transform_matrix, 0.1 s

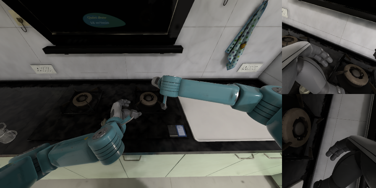R 628 -129 152, 53 -54 -65, 71 70 0, 64, tips 15 7 124, 24 87 125, 6 87 126. L 467 38 152, 57 -58 -58, -71 -70 0, 65, tips 15 -7 125, 24 -86 126, 6 -86 126. Base. Head 0 43. Camera 171 0 517, 73 0 -68, 0 -100 0
right matrix: -0.454 0.714 0.533 0.628 0.462 0.700 -0.544 -0.129 -0.762 -0.001 -0.648 0.152; gripper: 0.064; thumb: 0.015 0.007 0.124; index: 0.024 0.087 0.125; middle: 0.006 0.087 0.126
left matrix: 0.401 -0.714 0.575 0.467 -0.413 -0.701 -0.582 0.038 0.818 -0.004 -0.575 0.152; gripper: 0.065; thumb: 0.015 -0.007 0.125; index: 0.024 -0.086 0.126; middle: 0.006 -0.086 0.126
base: 0.000 0.000 0.000
head: 0.001 0.751

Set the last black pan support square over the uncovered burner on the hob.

done
